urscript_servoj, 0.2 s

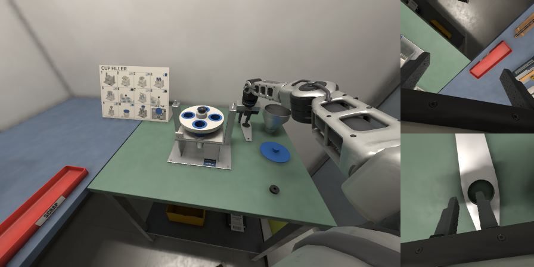R joints 87 38 -113 31 -73 66 23, 599 -476 37, 15 -9 -98, -51 -86 0, 28. L joints -14 143 63 94 -32 111 -127, 287 184 475, 0 0 -100, 0 100 0, 110. Torso joints 425. Base. Head -22 40. Camera 119 -31 458, 71 -28 -64, -37 -93 0
servoj([1.5171, 0.6696, -1.9679, 0.5383, -1.2822, 1.1546, 0.3931]) # right
rq_move(191) # right
servoj([-0.2526, 2.4901, 1.0957, 1.6413, -0.5519, 1.9310, -2.2148]) # left
rq_move(0) # left
set_torso([0.425])
set_base([0.000, 0.000, 0.0000])
set_head([-0.3781, 0.6974])

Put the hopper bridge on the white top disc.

servoj([1.4674, 0.6241, -1.9478, 0.4438, -1.2618, 1.1448, 0.3368]) # right
set_base([0.000, 0.000, 0.0004])
